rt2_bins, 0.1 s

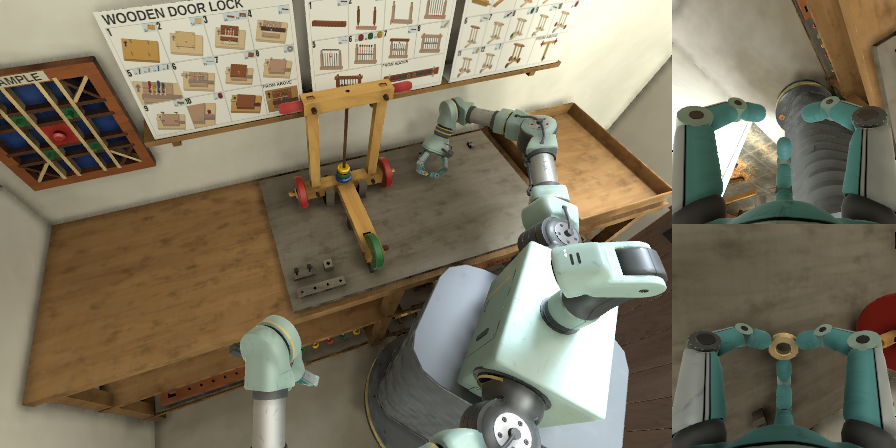R 412 -527 856, 2 51 -86, 99 13 10, 31, tips 0 -24 132, 20 12 131, -20 12 131. L 425 308 989, 0 1 -100, 71 -71 -1, 44, tips 0 30 133, 26 -15 133, -26 -15 133. Base. Camera 272 380 1780, 27 -49 -83, -86 -51 2

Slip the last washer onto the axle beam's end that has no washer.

0 133 133 130 139 124 122 226 128 128 128 128 128 128 128 128 128 128 128 128 128 128 128 176 128 128 128 128 128 128 128 128 128 128 128 128
